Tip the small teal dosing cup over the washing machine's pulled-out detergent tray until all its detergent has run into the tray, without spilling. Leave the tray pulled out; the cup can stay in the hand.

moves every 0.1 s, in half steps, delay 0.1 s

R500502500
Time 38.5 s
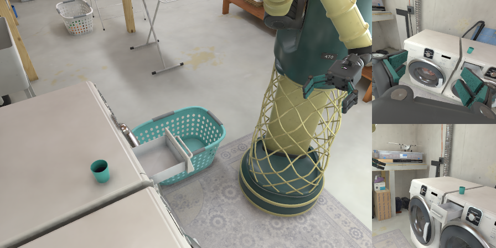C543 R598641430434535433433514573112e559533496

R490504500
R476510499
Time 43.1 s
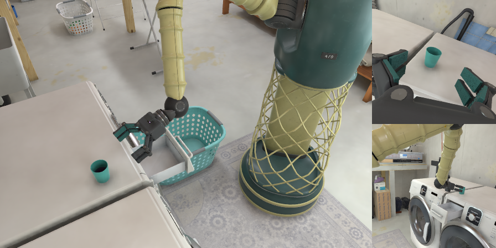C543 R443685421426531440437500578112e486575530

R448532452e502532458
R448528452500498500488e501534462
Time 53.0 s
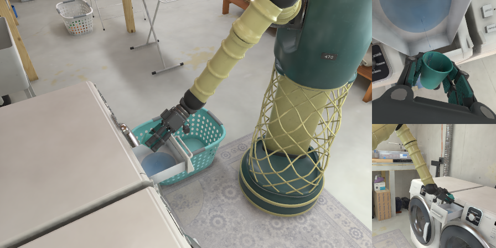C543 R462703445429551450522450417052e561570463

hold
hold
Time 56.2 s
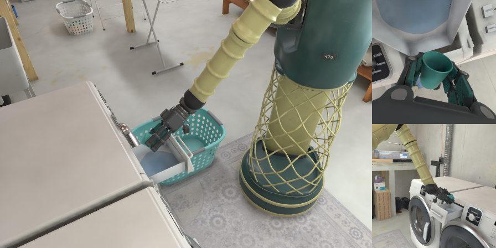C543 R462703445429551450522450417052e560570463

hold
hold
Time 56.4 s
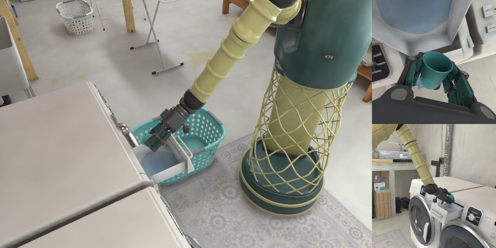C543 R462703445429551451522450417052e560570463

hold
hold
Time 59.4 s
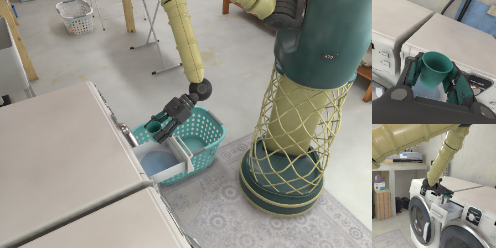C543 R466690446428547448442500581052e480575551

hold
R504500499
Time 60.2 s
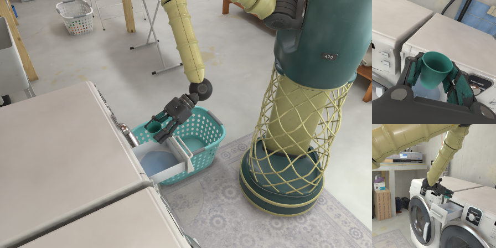C543 R467690446428547448441500581052e481575551

hold
hold
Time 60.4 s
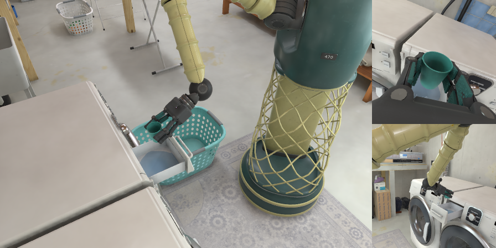C543 R467690446428547448441500581052e481575551

hold
hold
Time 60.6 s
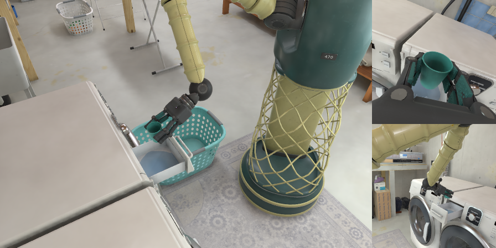C543 R467690446428547448441500581052e481575551

hold
hold
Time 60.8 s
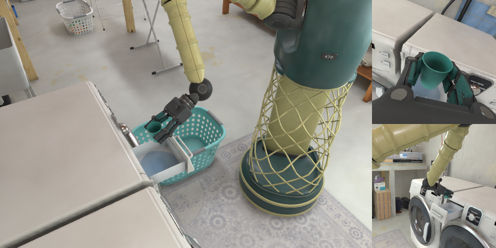C543 R467690446428547448441500581052e481575551

hold
hold
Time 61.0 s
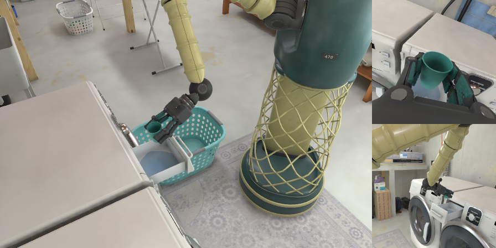C543 R467690446428547448441500581052e481575551

hold
hold
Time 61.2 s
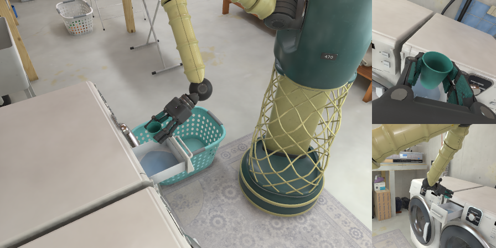C543 R467690446428547448441500581052e481575551

hold
hold
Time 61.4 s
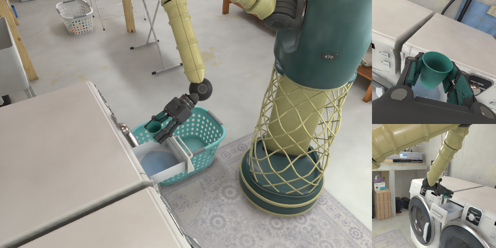C543 R467690446428547448441500581052e481575551

hold
hold
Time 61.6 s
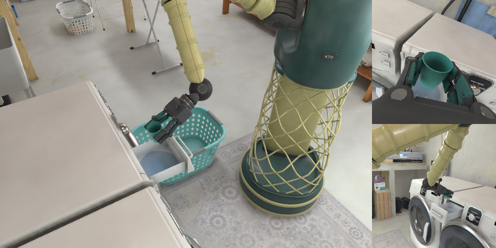C543 R467690446428547448441500581052e481575551

done
